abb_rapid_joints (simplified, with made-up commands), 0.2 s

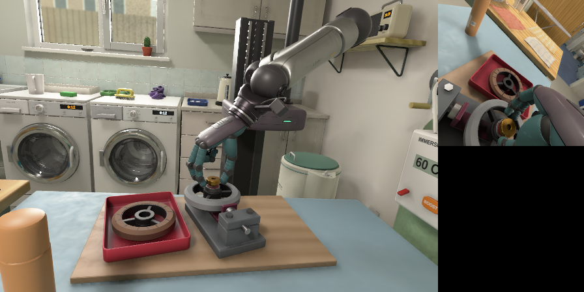R joints -29 64 -66 99 -139 -31 -141, 537 -229 98, 0 -1 -100, 17 -98 1, 34, tips 15 22 124, 24 71 125, 6 71 125, -10 40 66, -22 39 60. Torso joints 633. Camera 1079 -318 330, -95 17 -28, 16 99 7
MoveAbsJ [-28.6,64.4,-65.7,98.6,-139.1,-31.3,-141.2], v10, fine, tool0;
g_MoveTo 33.7;
Set_thumb [14.8,22.5,124.5];
Set_index [23.8,71.0,125.3];
Set_middle [6.4,71.3,125.5];
Set_ring [-10.1,40.0,66.0];
Set_little [-21.6,39.4,59.6];
Set_torso [632.7];

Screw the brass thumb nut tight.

MoveAbsJ [-28.8,64.6,-66.0,98.5,-139.1,-31.8,-140.6], v10, fine, tool0;
g_MoveTo 24.4;
Set_thumb [14.8,27.5,124.5];
Set_index [23.8,66.0,125.3];
Set_middle [6.4,66.3,125.5];
Set_ring [-10.1,40.7,65.8];
Set_little [-21.7,39.4,59.2];
